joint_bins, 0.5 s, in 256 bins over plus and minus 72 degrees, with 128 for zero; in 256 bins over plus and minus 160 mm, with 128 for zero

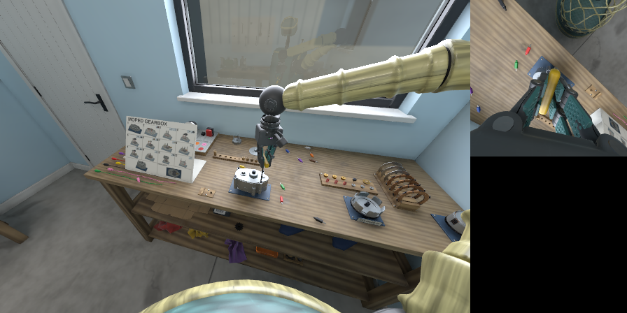R joints 142 44 47 123 -61 -71 58, 592 -184 227, 1 0 -100, -3 100 0, 15. Torso joints 618. Base. Camera 136 -11 619, 78 -10 -62, -13 -99 0

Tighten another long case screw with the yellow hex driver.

118 134 141 128 122 120 32 0 128 128 128 128
